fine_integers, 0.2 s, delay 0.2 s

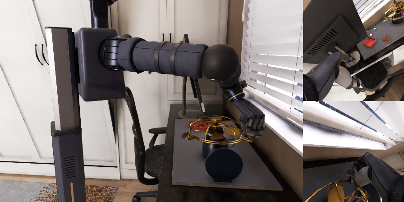R 528 -407 145, 0 0 -100, 28 -96 0, 15, tips 16 26 124, 15 68 125, 7 45 63, -10 43 56, -22 42 51. L 410 322 326, 0 0 -100, -87 49 0, 56, tips 15 -11 125, 24 -82 125, 6 -82 125, -10 -40 66, -22 -39 59. Base. Camera -117 -932 454, 41 89 -23, 91 -42 -2
52798,-40704,14463,-31079,-4399,52,1490,1645,2643,12420,1507,6791,12514,675,4476,6290,-990,4303,5611,-2171,4189,5131,41000,32152,32557,15777,-27118,-24,5629,1469,-1080,12474,2392,-8195,12550,603,-8223,12535,-970,-4016,6573,-2172,-3928,5925,0,0,0

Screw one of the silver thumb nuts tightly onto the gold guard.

52801,-40784,14483,-26815,-16308,-45,1860,1562,2286,12419,1512,6970,12518,577,4340,7330,-982,4157,6294,-2189,4044,5663,40981,32129,32552,15781,-27121,-28,5636,1480,-1043,12473,2395,-8185,12551,602,-8208,12532,-973,-4008,6574,-2143,-3924,5901,13,0,4
